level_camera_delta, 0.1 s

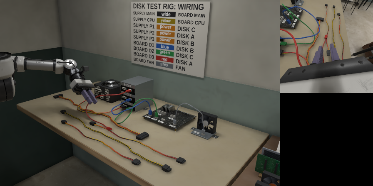R -224 441 1100, 57 59 -57, -49 -31 -81, 24. Base. Camera 549, 0 34 94, 100 0 0

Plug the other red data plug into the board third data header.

R499510500500494500500 B500500500
